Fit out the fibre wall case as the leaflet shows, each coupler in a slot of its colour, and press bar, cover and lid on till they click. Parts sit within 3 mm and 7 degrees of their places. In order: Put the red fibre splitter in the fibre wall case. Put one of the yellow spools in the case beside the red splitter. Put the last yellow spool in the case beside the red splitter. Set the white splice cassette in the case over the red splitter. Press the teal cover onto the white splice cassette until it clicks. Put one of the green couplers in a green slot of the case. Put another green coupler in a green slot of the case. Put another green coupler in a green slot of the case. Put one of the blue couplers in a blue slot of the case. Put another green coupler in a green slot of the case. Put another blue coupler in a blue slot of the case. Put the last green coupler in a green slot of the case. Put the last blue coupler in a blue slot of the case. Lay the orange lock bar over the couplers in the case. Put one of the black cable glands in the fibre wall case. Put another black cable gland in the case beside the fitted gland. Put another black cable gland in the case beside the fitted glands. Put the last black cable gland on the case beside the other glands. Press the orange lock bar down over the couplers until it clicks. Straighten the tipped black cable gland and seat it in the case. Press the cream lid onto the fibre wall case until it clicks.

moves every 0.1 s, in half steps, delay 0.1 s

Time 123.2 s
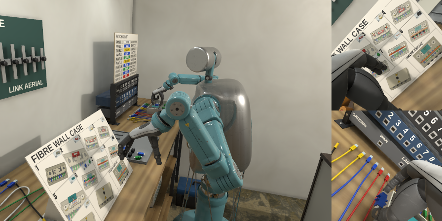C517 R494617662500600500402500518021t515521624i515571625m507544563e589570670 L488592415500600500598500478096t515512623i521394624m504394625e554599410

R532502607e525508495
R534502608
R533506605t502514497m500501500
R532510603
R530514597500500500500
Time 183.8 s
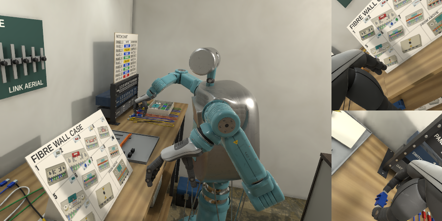C517 R470617601499600500405499532021t515522624i515572625m507545563e541565654 L512592386500600500600500497096t515512623i521394624m504394625e578599394

R528500610502496501500
R534500608502494501500
R539500606
R546500603500496500500e601540487
R550500603501494498500e596540485
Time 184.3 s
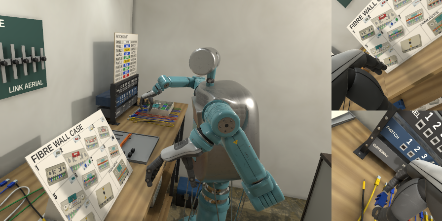C517 R478617629499600500404499528021t515522624i515572625m507545563e571575656 L512592386500600500600500497096t515512623i521394624m504394625e578599394

R551500601e583534480
R553502602501496498500e570526478
R552502599500496500500e561522478
R552504599502494501500e550520479
R550510598
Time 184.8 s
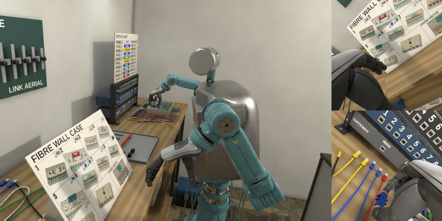C517 R492617656499600500403499523021t515522624i515572625m507545563e588582650 L512592386500600500600500497096t515512623i521394624m504394625e578599394

R547514592500496500500
R543520581501496498500
R533526562503496499500e511512492
R520534540
R509530518500498500500
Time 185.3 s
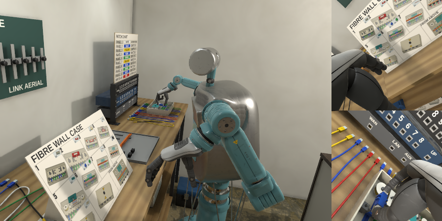C517 R502621676499600500402499520021t515522624i515572625m507545563e593584648 L512592386500600500600500497096t515512623i521394624m504394625e578599394

R503516506
hold
hold
hold
R498512499
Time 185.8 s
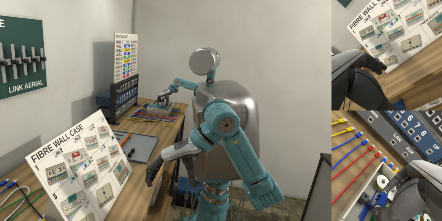C517 R503625678499600500402499519021t515522624i515572625m507545563e593585647 L512592386500600500600500498096t515512623i521394624m504394625e578599394

R498524499501498503500t501512498i501486497
R500530500
R500528500
R500526500
R500522500
